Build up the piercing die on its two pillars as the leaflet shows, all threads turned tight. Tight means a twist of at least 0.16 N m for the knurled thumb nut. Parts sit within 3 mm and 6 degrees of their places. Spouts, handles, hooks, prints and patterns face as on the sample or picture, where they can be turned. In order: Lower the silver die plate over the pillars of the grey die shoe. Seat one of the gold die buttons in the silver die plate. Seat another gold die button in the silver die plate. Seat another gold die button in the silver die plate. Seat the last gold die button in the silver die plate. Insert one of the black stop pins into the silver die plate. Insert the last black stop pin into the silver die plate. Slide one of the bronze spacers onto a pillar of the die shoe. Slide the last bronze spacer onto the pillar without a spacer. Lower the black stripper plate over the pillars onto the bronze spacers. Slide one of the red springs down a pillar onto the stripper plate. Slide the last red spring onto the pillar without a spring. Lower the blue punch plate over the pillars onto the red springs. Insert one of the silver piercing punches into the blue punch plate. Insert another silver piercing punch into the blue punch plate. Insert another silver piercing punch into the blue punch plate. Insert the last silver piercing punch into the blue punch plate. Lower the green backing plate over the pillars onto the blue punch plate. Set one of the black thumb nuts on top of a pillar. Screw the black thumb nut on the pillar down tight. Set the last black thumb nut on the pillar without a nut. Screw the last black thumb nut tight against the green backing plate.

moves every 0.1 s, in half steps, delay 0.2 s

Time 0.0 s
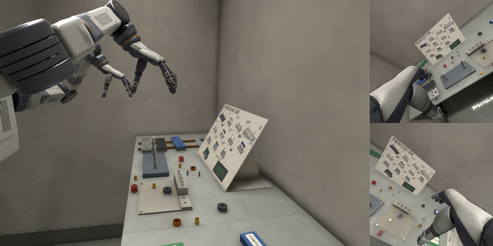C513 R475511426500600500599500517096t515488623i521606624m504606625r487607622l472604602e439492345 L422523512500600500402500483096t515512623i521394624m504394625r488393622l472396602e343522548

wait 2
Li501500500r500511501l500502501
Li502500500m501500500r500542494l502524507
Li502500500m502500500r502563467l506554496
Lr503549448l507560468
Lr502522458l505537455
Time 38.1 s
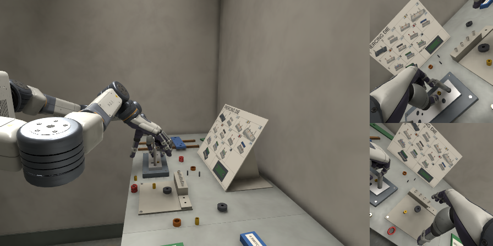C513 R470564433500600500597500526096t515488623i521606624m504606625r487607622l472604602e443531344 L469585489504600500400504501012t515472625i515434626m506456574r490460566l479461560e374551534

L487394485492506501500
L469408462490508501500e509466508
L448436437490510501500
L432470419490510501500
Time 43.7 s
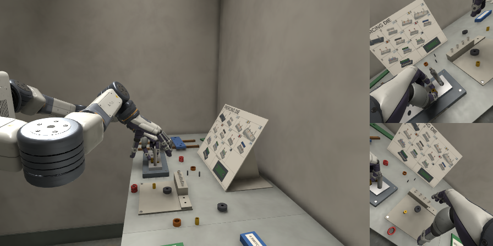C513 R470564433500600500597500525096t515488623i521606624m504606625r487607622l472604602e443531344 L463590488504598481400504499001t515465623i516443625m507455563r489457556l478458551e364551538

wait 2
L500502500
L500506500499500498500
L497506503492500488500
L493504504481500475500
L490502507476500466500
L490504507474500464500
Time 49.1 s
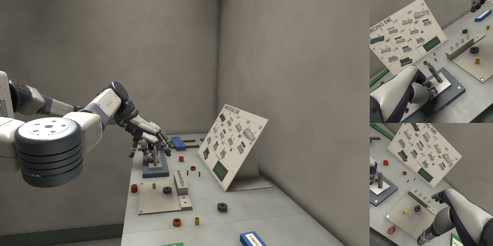C513 R470564433501600500597499526096t515488623i521606624m504606625r487607622l472604602e443531344 L462592488507598481400507499000t517457623i516447626m506457565r490459558l479460552e362553538

L515540495
L518540503
L519542513r499498499l500499499
L515542520
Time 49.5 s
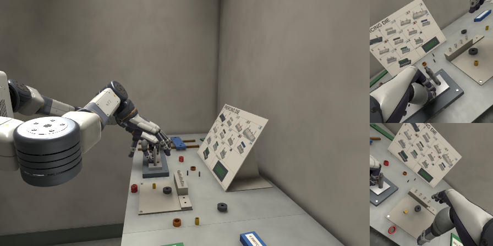C513 R469564432501600500597499526096t515488623i521606624m504606625r487607622l472604602e443531344 L463592486506598481400506499000t512461624i517452625m506456563r490459557l478459551e365554536

L508542525
L500544527
L493544525t501488497i501504498m500500501r500500501l501501501
L488542516
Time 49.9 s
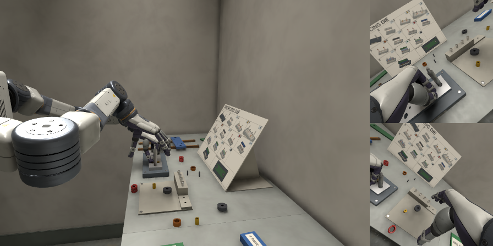C513 R469564432501600500597499525096t515488623i521606624m504606625r487607622l472604602e443531344 L464592488505598481400505500000t519464625i517453624m506456563r490457556l478458551e365554537

L488532508m500500502r500501502l501501502
L493514498e499494503
L498496492t497496499i500504499r500500501l500500501
L499478492t501501500i500501500m500500499r500499499l500500499
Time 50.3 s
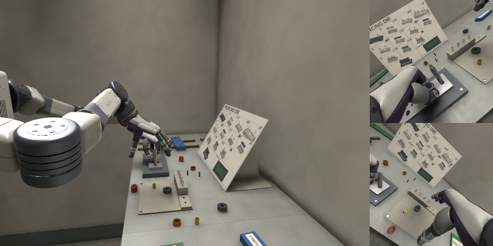C513 R470564432501600500597499525096t515488623i521606624m504606625r487607622l472604602e443531344 L463592489505598480400505499000t522461625i518451625m506456564r490458557l479459552e363553538

L499468496t502504500i500499500
L497466503t500509500i499493501m500500501r500500501l500500501
L496478508t497513500i498482501m500501505l500500503
Lt495508500m500501507r500503504l500501503
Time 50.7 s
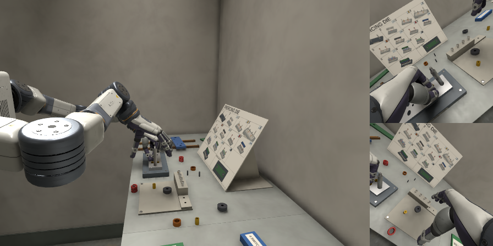C513 R470564433500600500597500526096t515488623i521606624m504606625r487607622l472604602e443531344 L463588489504598481400504499000t521465625i517451625m506456564r490457557l478459552e364551538

Lt496503500i499488499m500500506r500501503
Lt497500500m500500505l501502503
Lm500500502r500500502l501501503
L500502500t499493500i500505500m500500502r500501505l501501504
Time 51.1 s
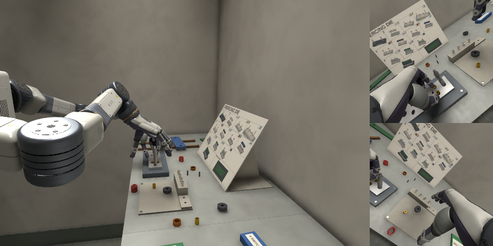C513 R470564433500600500597500526096t515488623i521606624m504606625r487607622l472604602e443531344 L463586489504598481400504499012t516473625i516434625m507456572r490459561l478460556e364550538

L501514497i500505500
L502524493i500505500
L502522493t500495500i501505500
Lt500495500i501505500
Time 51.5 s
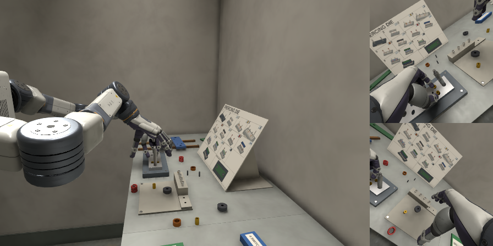C513 R470564433500600500597500526096t515488623i521606624m504606625r487607622l472604602e443531344 L463588489504598481400504499005t515467625i516438625m507456574r490460566l479461559e364551538

Lt499495500i500505500
L500504500t499495500i500505500
L500510500t500495500i501505500
L500520500t500497499i500503499
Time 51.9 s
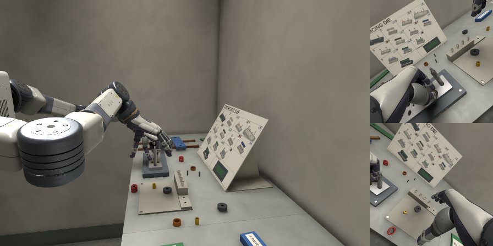C513 R470564433500600500597500525096t515488623i521606624m504606625r487607622l472604602e443531344 L463589488504598481400504499000t515461625i516444626m507456574r490460566l479461560e364551538

L500524500t501492498i501507498m500500499r500500499l500499499
L500526500t501489496i501510496m500500497r500500497l501500497
L500532500l501500497
L503540501m500500497r500500497l501500497
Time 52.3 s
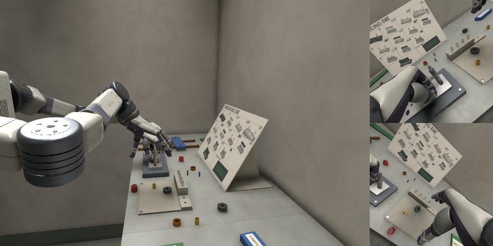C513 R470564433500600500597500526096t515488623i521606624m504606625r487607622l472604602e443531344 L463591488504598481400504499000t515458624i516447626m507456574r490460565l479461559e364552537

L503548501m500500497r500500497l501500497
L501556502m500500497r500500497
L497556509t500491497m500500497r500500497l500500498
L493556517m500500497r500499497l500500498
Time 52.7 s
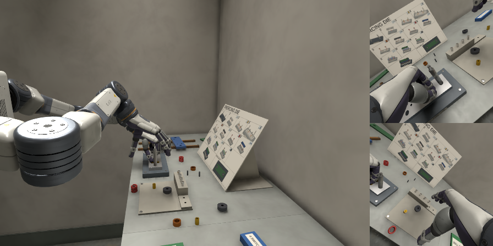C513 R469564432501600500597499526096t515488623i521606624m504606625r487607622l472604602e443531344 L463592488506598481400506499000t516457624i516447625m507456569r490460561l480461555e364553537

L490556514m500500497l500499498
L485556505m500500497r500499498
L484556497m500500497l500499499
L486556490m500499498r499499498l500499499
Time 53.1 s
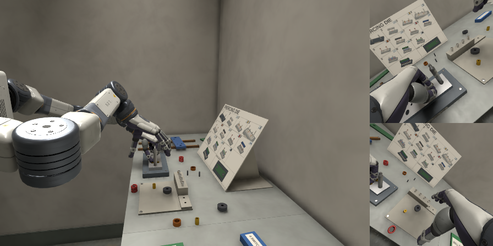C513 R470564432501600500597499525096t515488623i521606624m504606625r487607622l472604602e443531344 L463592489508598480400508500000t517456624i516447625m507456565r490459558l479460552e362553538

L493556485
L498556482m500499499r500499499l500499499
L505556484r500498499
L511556488
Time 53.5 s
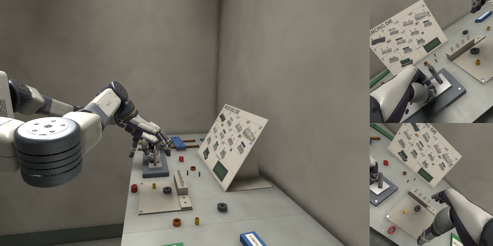C513 R469564433501600500597499526096t515488623i521606624m504606625r487607622l472604602e443531344 L463592488508598481400508499000t514456623i516446625m507455563r490458556l478459551e363553537

L518556496i502510497
L520556504
L518556509
L511558515
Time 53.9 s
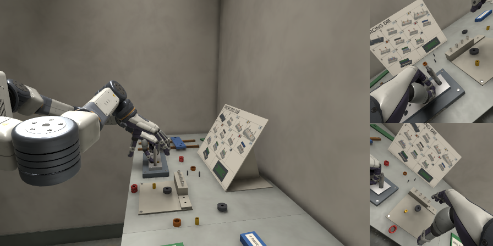C513 R469563433501600500597499526096t515488623i521606624m504606625r487607622l472604602e443531344 L464592487507598481400507499000t513458624i517448625m507455563r490457556l478459551e365554536

L506558517
L499558517
L492556515
L489552510
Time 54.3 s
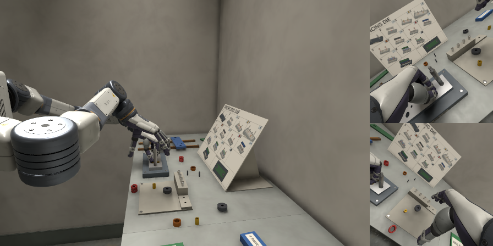C513 R469563432501600500597499525096t515488623i521606624m504606625r487607622l472604602e443531344 L464592489506598480400506500000t518460625i517449625m507455563r490457556l478459551e364553537

L492532501
L499508492
L501488489t496498499i500502499m500501503r500501502l500501501
L499472492t496508500i498493500m500502507r500502506l501501503
